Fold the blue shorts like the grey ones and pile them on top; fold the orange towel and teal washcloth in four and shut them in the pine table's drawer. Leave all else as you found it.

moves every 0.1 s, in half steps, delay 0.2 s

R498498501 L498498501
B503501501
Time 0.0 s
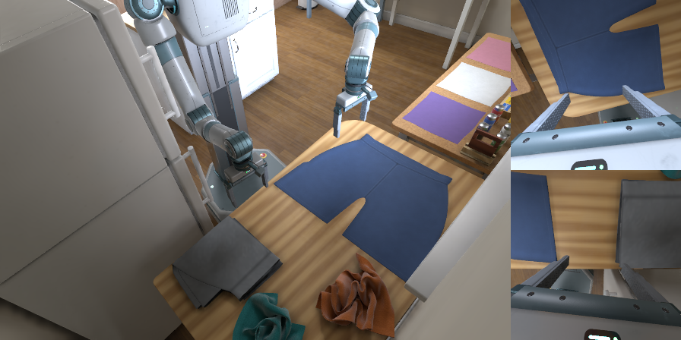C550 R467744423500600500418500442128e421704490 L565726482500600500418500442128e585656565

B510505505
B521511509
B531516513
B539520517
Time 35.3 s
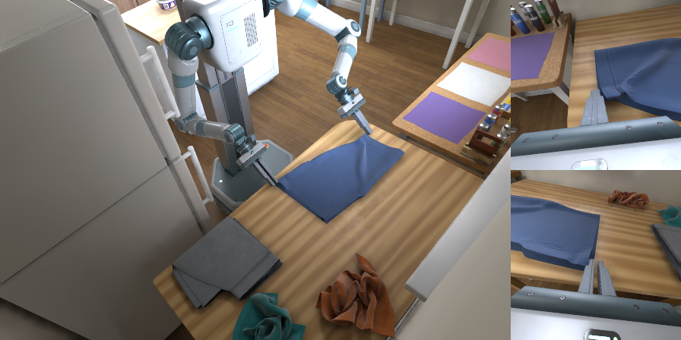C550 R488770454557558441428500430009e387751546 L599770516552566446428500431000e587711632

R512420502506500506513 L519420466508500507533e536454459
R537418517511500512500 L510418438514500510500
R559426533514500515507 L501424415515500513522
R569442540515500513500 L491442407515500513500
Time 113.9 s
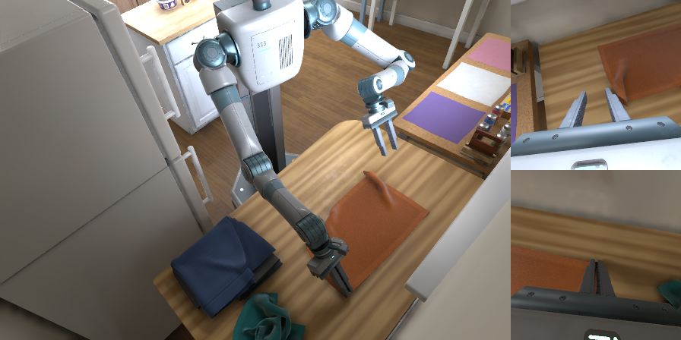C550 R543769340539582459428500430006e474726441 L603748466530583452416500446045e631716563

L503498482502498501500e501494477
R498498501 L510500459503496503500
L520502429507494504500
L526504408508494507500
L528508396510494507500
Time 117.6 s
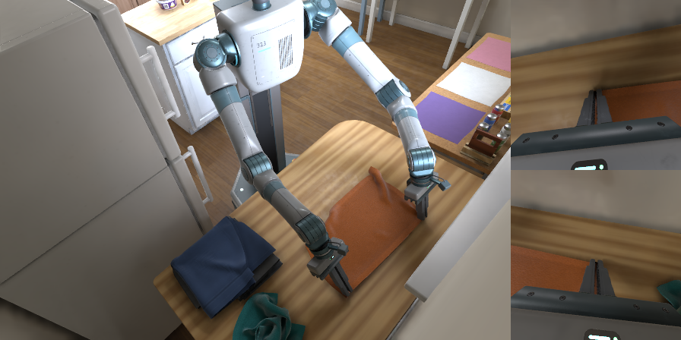C550 R543769340540582459428500430006e474726441 L621774406519596478425500434006e608710507

hold
hold
R499494502 L497500503
R499486502e506480495 L497490503e499484496
R499470502e506464495 L498476501e499470496
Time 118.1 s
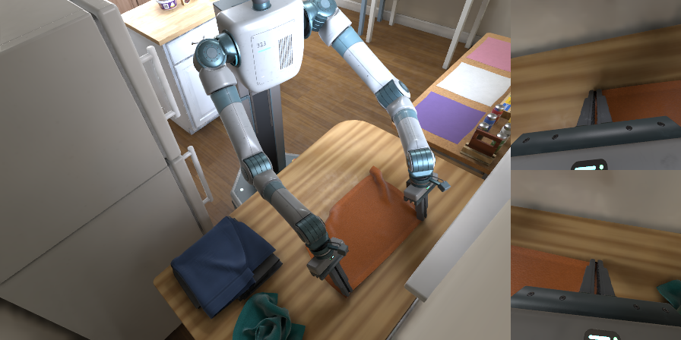C550 R543769340540582459428500430006e474726441 L621774406519596478425500434006e608710506

R499454502e506448495 L499456502e499452496
R497438503e506440494 L499440502e499444496
R497430503e504436493 L499428504e501440496
R498432501e504436493 L499432504e499440496
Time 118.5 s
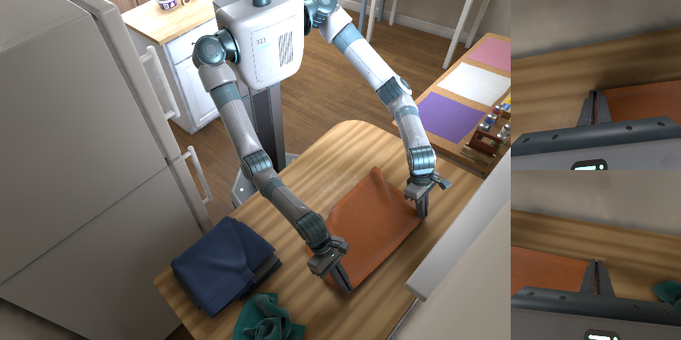C550 R543763340540582459428500430006e474720441 L621768406519596478425500434006e608704506

R499438502e504436493 L499438502e497442495
R499442502e504436493 L499444502e495442494
R499442502e504436495 L499442502e495442494
R498442501e504436495 L499442502e495442494
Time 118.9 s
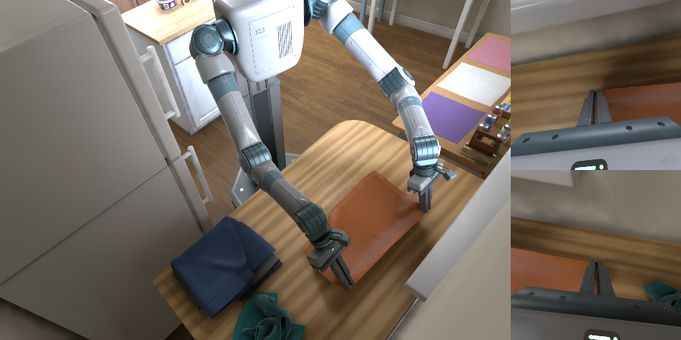C550 R543752340540582459428500430006e474711441 L621758406519596478425500434006e609694507

R498442501e506436495 L499440502e495442494
R498442501e506436495 L499442502e495442494
R499442502e506436495 L498442501e495442494
R499442502e504436495 L499444502e495442494
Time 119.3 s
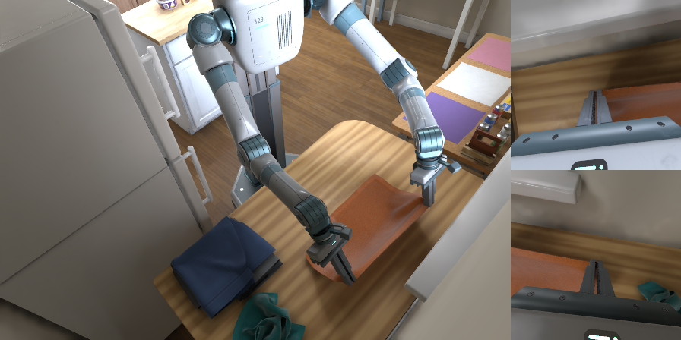C550 R543744340540582459428500430006e474704441 L621750406519596478425500434006e609687507

R499448502e504438495 L499450502e494444494
R497462503e504446495 L499462502e494452494
R497478503 L497478503
hold
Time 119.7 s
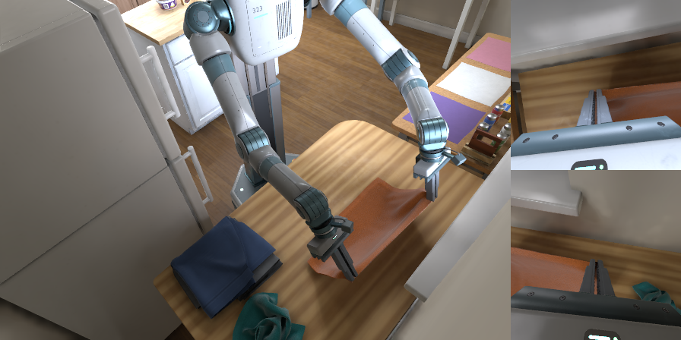C550 R543735340540582459428500430006e474695441 L621741406519596478425500434006e609678507

hold
hold
hold
hold
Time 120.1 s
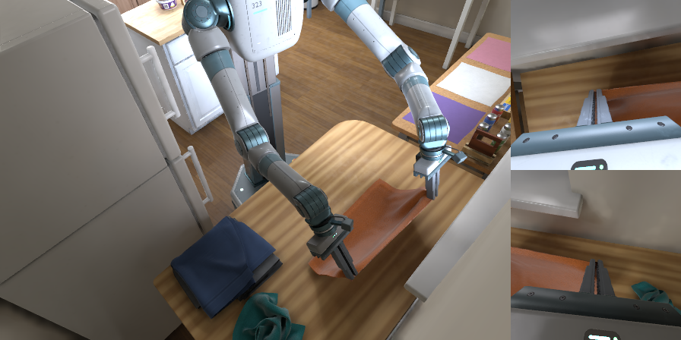C550 R543734340540582459428500430006e474691441 L621740406519596478425500434006e608675506

R502486513498500499500 L504484516497500497500
R507478525497500497500 L506474527494498494500
R516462543494500494500 L513458548490498491500
R521452555492500493500 L517444562489498488500
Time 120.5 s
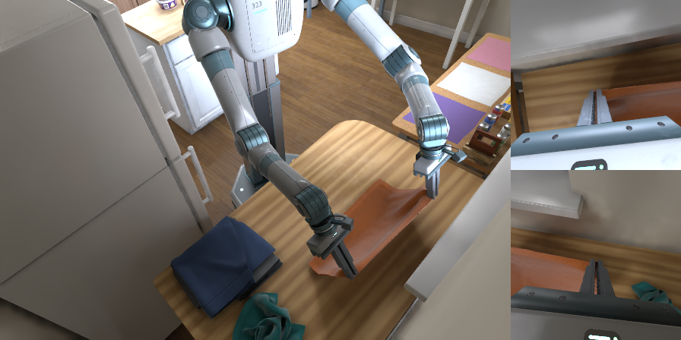C550 R543733341540582459428500430006e474692442 L621738407520595477425500434006e610675509

R525444562490500491500 L520434573487498488500
R526442564488500490500 L518432577485498487500
R526442564489498488500 L519432575485498487500
R526442564489498488500 L518434577488498486500
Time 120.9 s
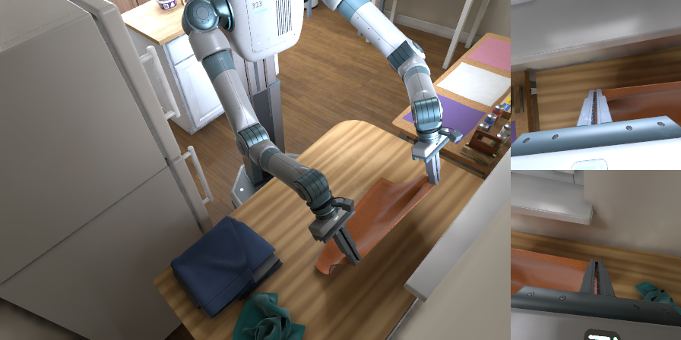C550 R547725350544578454428500430006e474699450 L624728418527591470426500433006e619678522

R524442564491500489500 L519432575488498486500
R526440566490500491500 L518432577488496486500
R526440566490500491500 L519432575486496485500
R524440566488500490500 L518432577485496487500e538484574
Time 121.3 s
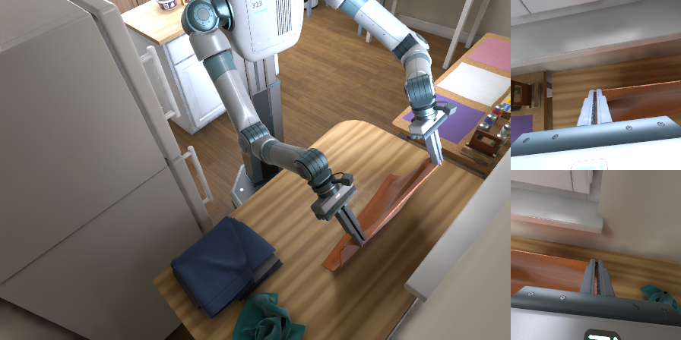C550 R551717359548573451428500430006e475703456 L627719429533587464427500432006e624678532

R524442564489500488500 L518432577485498487500e538480574
R525442562489500488500 L519432575488498486500e535478571
R521450555492500491500 L514442563489498488500e527482561
R516460543494500494500 L510452549490498491500
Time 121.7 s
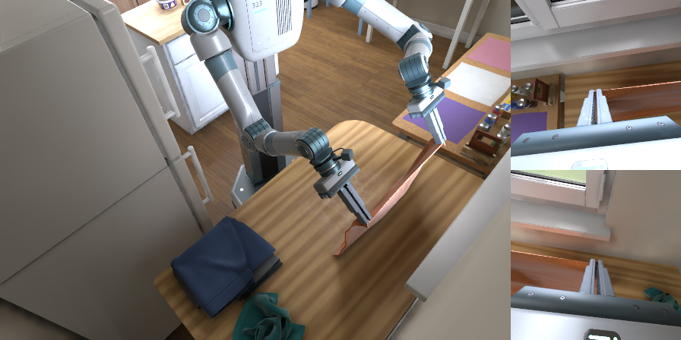C550 R556706371552566446428500430006e477707465 L631707443541580457428500431006e632675548

R507476525 L506470529
L502486515
L498494506501500498500
hold
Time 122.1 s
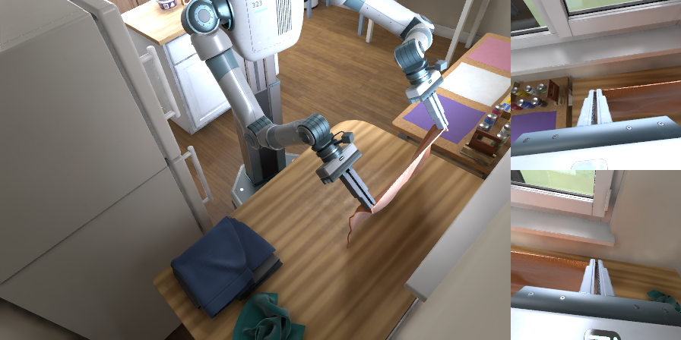C550 R559701377554563444428499430006e479708468 L633701449545576453428499430006e635673555

hold
hold
hold
hold
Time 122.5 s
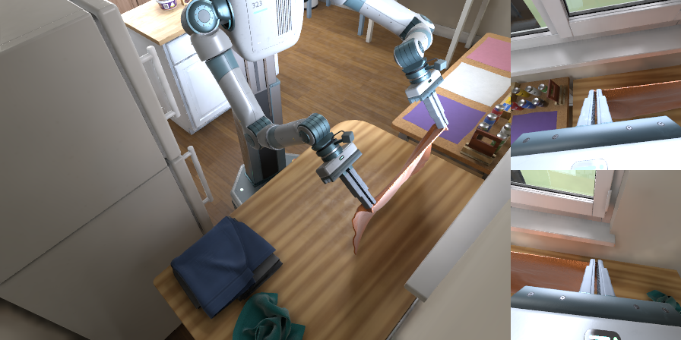C550 R559701377554563444428500430006e479708468 L633701449545576454428500430006e635673555

R496498501
R494498500
hold
hold
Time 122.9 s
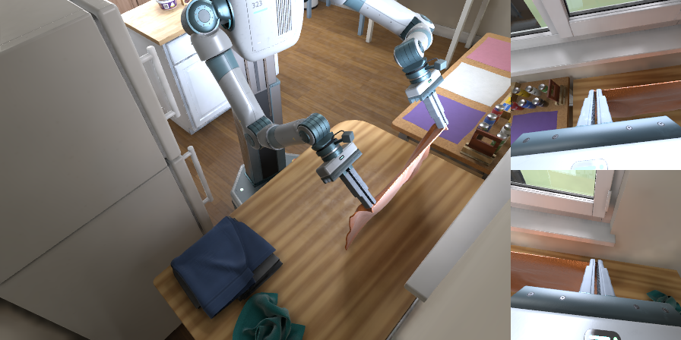C550 R559701377554563444428500430006e479708468 L633701449545576454428500430006e635673555

hold
hold
hold
hold
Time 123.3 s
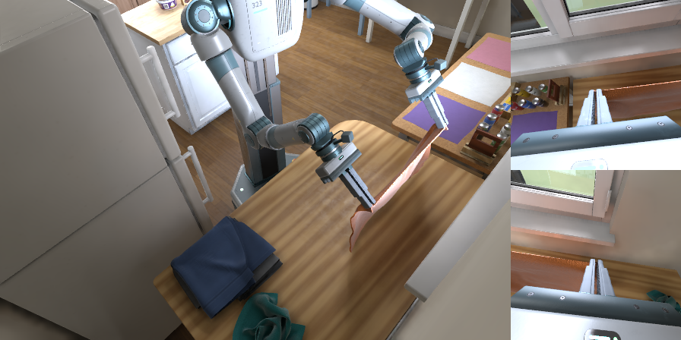C550 R559701377554563444428500430006e479708468 L633701449545576454428500430006e635673555

hold
hold
hold
hold
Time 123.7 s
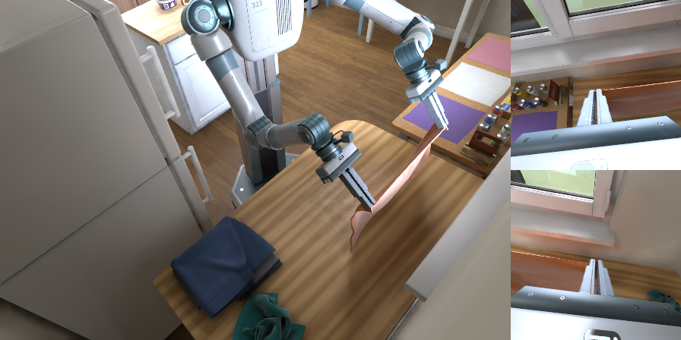C550 R559701377554563444428500430006e479708468 L633701449545576454428500430006e635673555

hold
hold
hold
hold
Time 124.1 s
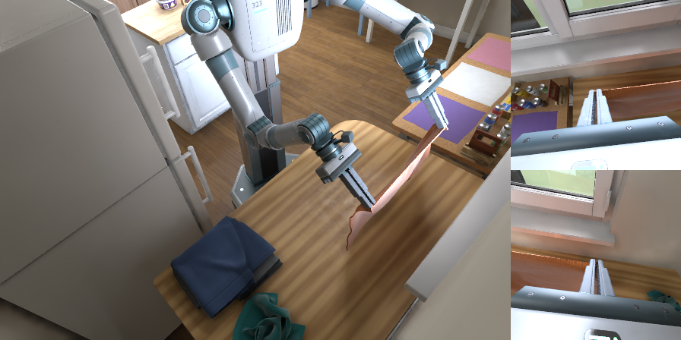C550 R559701377554563444428500430006e479708468 L633701449545576454428500430006e635673555

hold
hold
hold
hold
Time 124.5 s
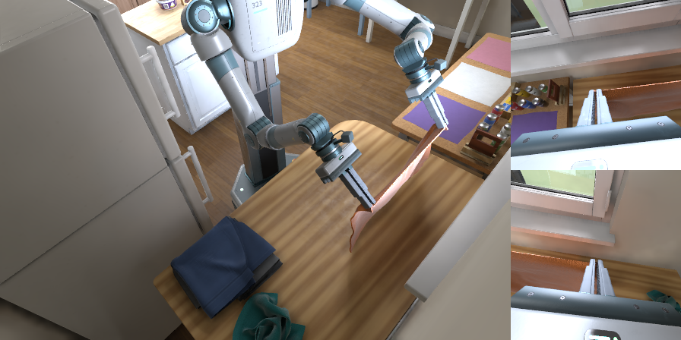C550 R559701377554563444428500430006e479708468 L633701449545576454428500430006e635673555

hold
hold
hold
hold
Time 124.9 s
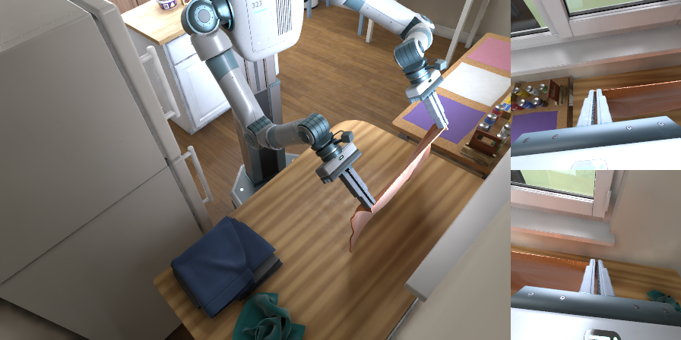C550 R559701377554563444428500430006e479708468 L633701449545576454428500430006e635673555

hold
hold
hold
hold
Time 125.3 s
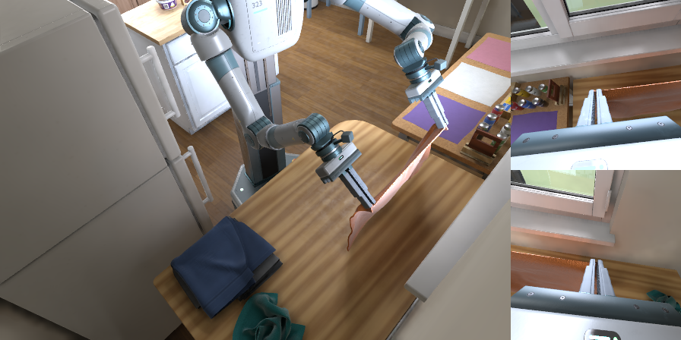C550 R559701377554563444428500430006e479708468 L633701449545576454428500430006e635673555

hold
hold
hold
hold
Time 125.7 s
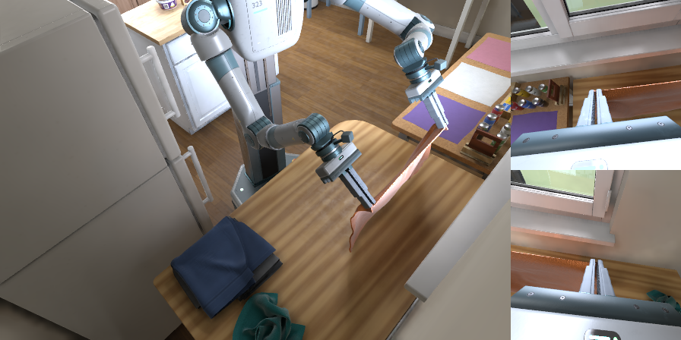C550 R559701377554563444428500430006e479708468 L633701449545576454428500430006e635673555

hold
R495510503 L498508501
R495522503 L495522503
R492538506 L493536504
R489544509 L489544507
R483544516 L483544516
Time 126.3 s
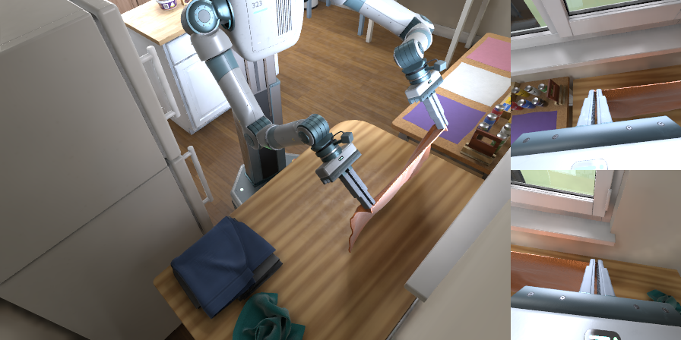C550 R559703377554563444428500430006e478709470 L633704449545576454428500430006e634675556

R474538523 L475540526
R464532535500500500500 L467530534502500501500
R456528541502500501500 L458528542
R451528546 L455526545
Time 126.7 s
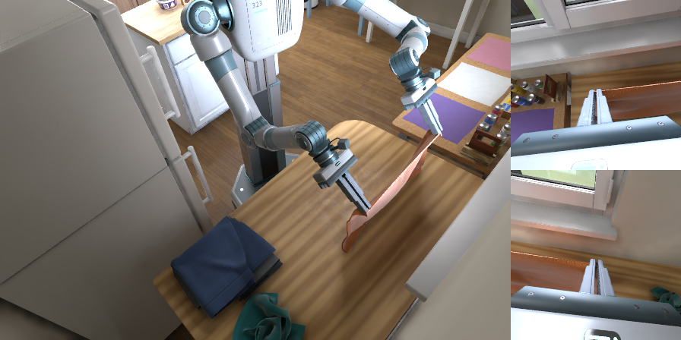C550 R556711380554563444428500430006e473713475 L630711452545576454428500430006e633678559

R451530544501500502500 L452528546501498502500e493514523
R454532542501500502500e470522543 L455530545503498503500e494512521
R458532542503500503500 L458532542506500506500e492512519
R461536538 L461536538506500506500e488516517
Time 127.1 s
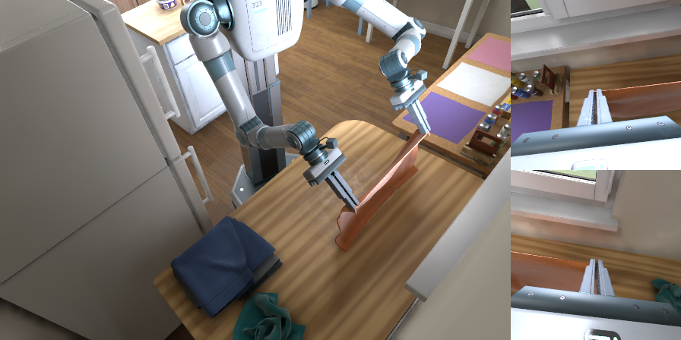C550 R550715386554564445428500430006e468717480 L624715458544577454428500430006e631680563

R461538538503500503500 L461538538508500507500e488518517
R462540536 L462540536506500506500e489516515
R462542534503500503500 L462542536508500507500
R465544533503500503500 L464544535508500507500
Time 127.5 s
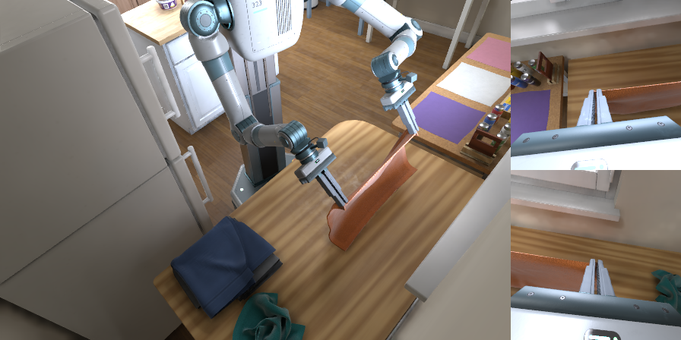C550 R543722393553565446429500430006e462721489 L617722465541580457428500430006e629683567

R465546531503500503500 L467546534510500509500
R468548530503500505500 L467548532510500509500
R468550528505500506500 L470548529510500509500
R474542523 L473544525508500507500
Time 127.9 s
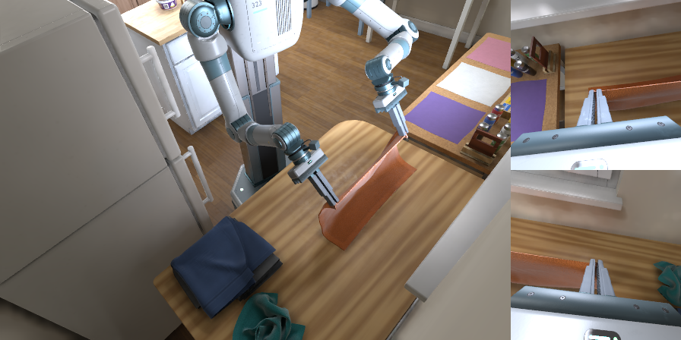C550 R537729399552567447429500430006e456723495 L612729470538584461428500430006e628686570

R478534518503500503500 L480534519506500506500
R486522512 L488522513
hold
hold
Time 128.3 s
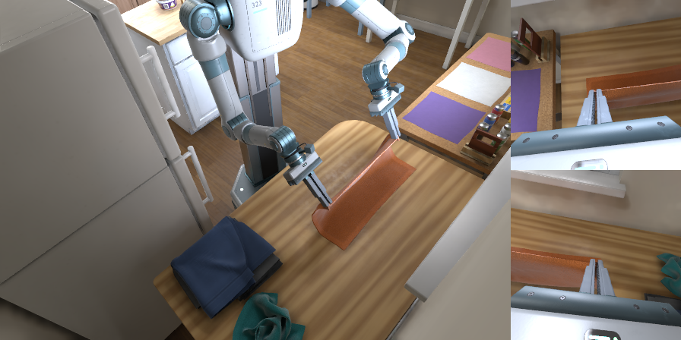C550 R534736402550569448429500430006e453724499 L608736474534587464428500430006e626688571

L498498501
hold
hold
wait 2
R502506494501500502500 L503508497502500501500
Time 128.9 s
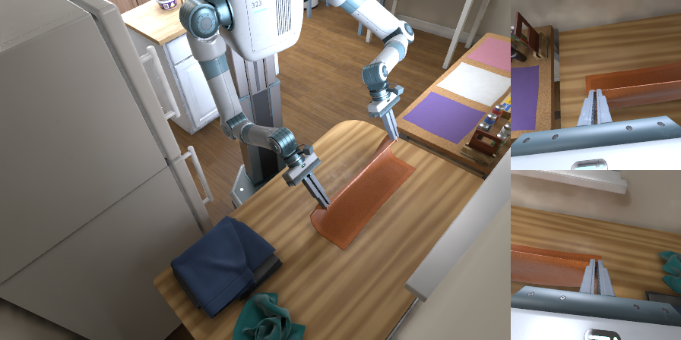C550 R533737403550570449429500430006e452724500 L607738475533588465428500430006e626688572

R508518488503500503500 L507518492504500501500
R517534480505500506500 L515534484507498504500
R523546473506500506500 L522546477508498507500
R528552471508500507500 L525554474508500509500
R528554469508502509500 L527556473508500509500
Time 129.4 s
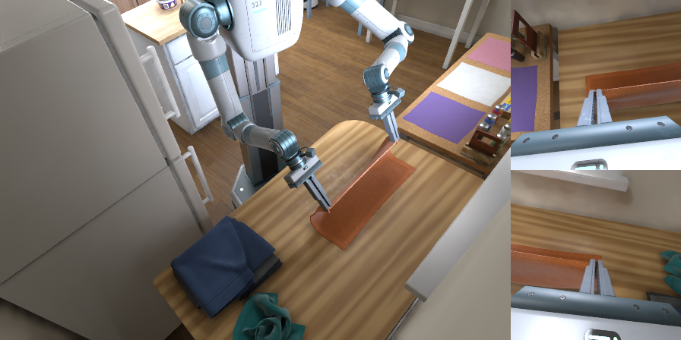C550 R535740401549571450429500430006e454724498 L609740473532589467428500430006e625688571

R531552468508502509500 L528554471508500507500e497502474
R531552468508500509500 L530552469508500507500e497500470
R531552466508500509500 L530552469506500506500e495502467
R529552465508500507500 L530552469506500506500
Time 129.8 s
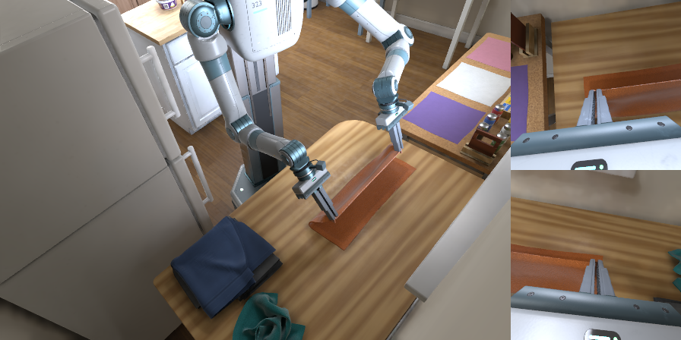C550 R540749396546576453428500430006e459722492 L613750469528592471428500430006e624689567

R529552465506500506500 L528554471506500506500
R526554468506500506500 L527556473506500506500
R525556472505500506500 L525558474506500506500
R522558475505500506500 L522558477
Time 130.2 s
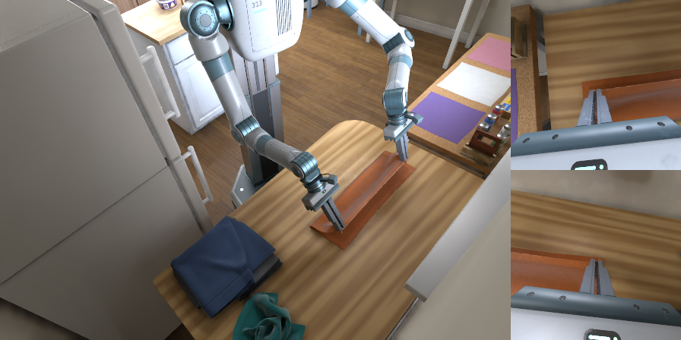C550 R546759389542580457429500430006e466718483 L619760463524594476428500430006e623690561

R518552482 L518550482503500503500
R512540487 L510540488
R504524493 L506524494
hold
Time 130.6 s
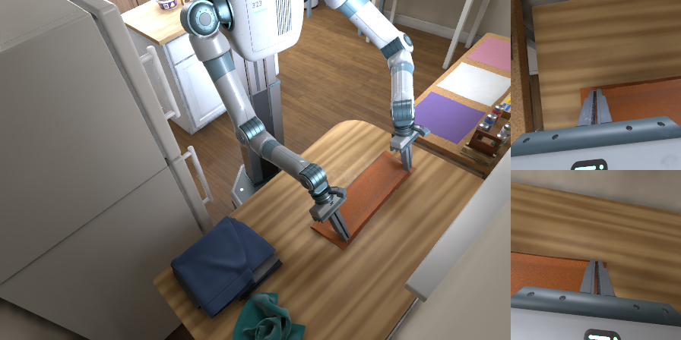C550 R550769386540582459429500430006e470716479 L623770459521595478428500430006e620692557

hold
hold
hold
R497500497502500501516 L501498502500500500516
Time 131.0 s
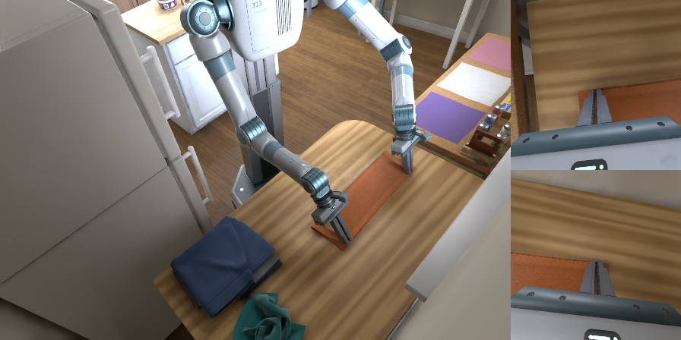C550 R551771385540582459429500430006e470716479 L624772458521595478428500430006e620693556

R495500496502500501525 L505498506500500500525
R493498496 L506498508
R493498496500500500510 L505498510500500500510
R493498496 L505498510
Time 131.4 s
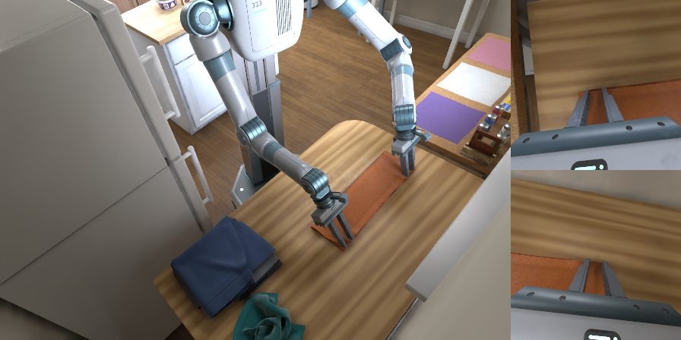C550 R550771384539583460429500430031e470715478 L624772459521595478428500430031e620693556

R493498496500500500509 L505498510500500500510
R493498496 L508498509
R493494496 L508494509500500500497
R491478495 L509480511
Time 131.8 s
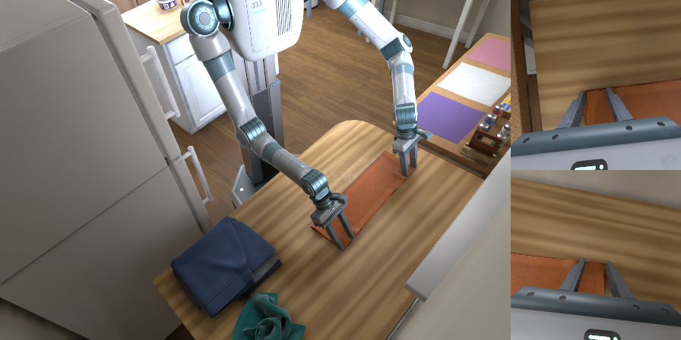C550 R549771383539583460429500430050e470715477 L625772460521595478428500430051e621692558

R486454490500502500500 L509458513
R476424482498506499500 L506430508497506497500e529470513
R465402472498512499500 L499406502495510494500
R449392461500518500500 L490392491492516491500
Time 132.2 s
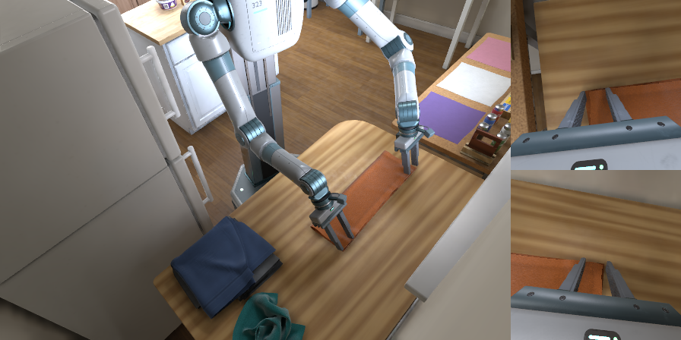C550 R548769382539583460428500430050e469715477 L627770462521595478428500430048e622691560

R436392455500520500500 L479390479490520491500
R434410455500518500500 L473404471490520491503
R442434464500514500500 L473424473494516494500
R461460476500510500500 L479452479495510496500
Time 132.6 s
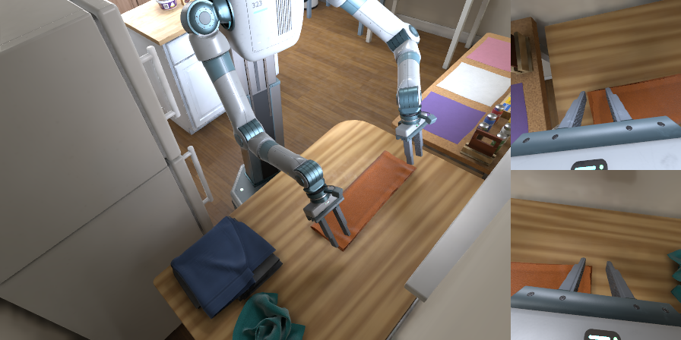C550 R540750376535583456422500437050e468714473 L626752460523593472422500437048e628684562

hold
hold
hold
hold
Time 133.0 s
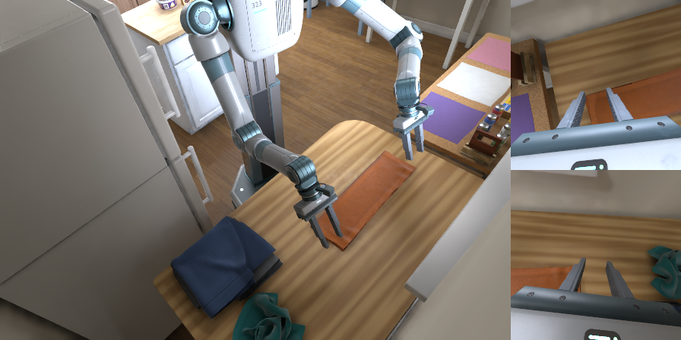C550 R534744372533583454419500441050e467714471 L623745457523592468419500442051e629683561

hold
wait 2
R480494490502504501496 L490490491498502499500
R460488479504508501488 L480482477499506498500
R434478461506514502500 L464470460495512496500
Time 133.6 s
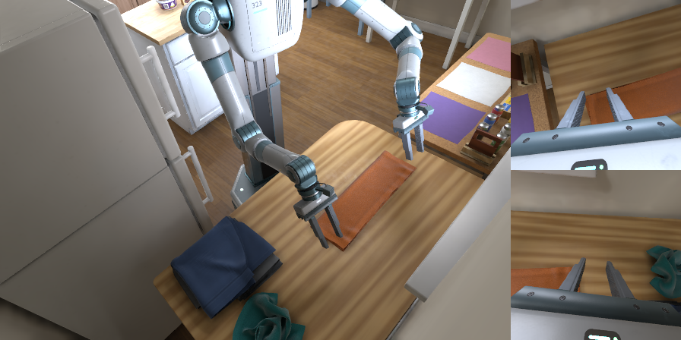C550 R534744372533583454419500442049e467713470 L623744457523592468419500442051e629683560

R413474448506518502491 L454462446495516496497
R401470441507522504500 L446456437493520496500
R394468436507522504492 L443454434493520496500e492494443
R396466437507524504500 L443454434491520495500
